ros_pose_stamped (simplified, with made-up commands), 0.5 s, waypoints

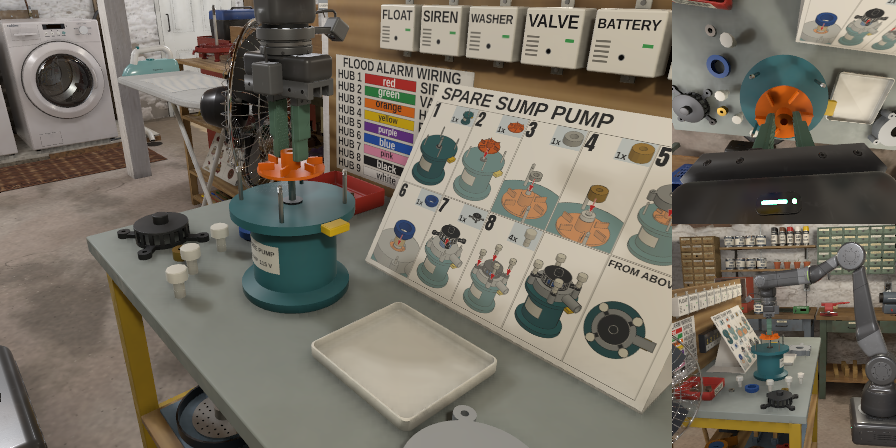R 525 -130 206, 0 0 -100, 21 -98 0, 24. Base. Camera 156 -691 396, 57 72 -41, 78 -62 -1
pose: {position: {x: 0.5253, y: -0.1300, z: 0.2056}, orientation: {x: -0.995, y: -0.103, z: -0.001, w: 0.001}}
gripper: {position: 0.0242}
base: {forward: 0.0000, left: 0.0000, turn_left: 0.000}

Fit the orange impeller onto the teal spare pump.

pose: {position: {x: 0.5248, y: -0.1301, z: 0.1922}, orientation: {x: -0.994, y: -0.107, z: 0.002, w: 0.001}}
gripper: {position: 0.0000}
base: {forward: 0.0000, left: -0.0001, turn_left: 0.000}
